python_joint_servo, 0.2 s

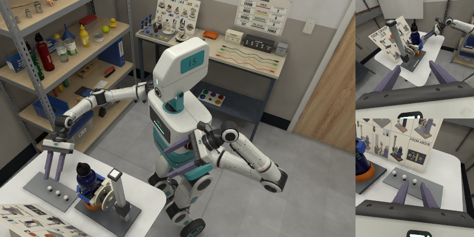R joints 77 32 -62 81 -100 56 -6, 672 -52 58, 52 59 -61, 75 -66 0, 40. L joints 79 118 -4 133 -40 80 19, 253 277 286, 74 -32 -59, -40 -92 -1, 100. Torso joints 358. Base. Camera 561 775 1134, -39 -58 -72, -85 52 4
right.servo_j([1.337, 0.555, -1.083, 1.408, -1.749, 0.982, -0.109])
right.gripper.move(0.040)
left.servo_j([1.375, 2.051, -0.076, 2.316, -0.699, 1.400, 0.336])
left.gripper.move(0.100)
torso.move(0.358)
base.move(0.000, 0.000, 0.000)

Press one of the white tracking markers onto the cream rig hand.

right.servo_j([1.338, 0.554, -1.084, 1.406, -1.751, 0.982, -0.107])
left.servo_j([1.443, 2.116, -0.012, 2.352, -0.616, 1.428, 0.415])
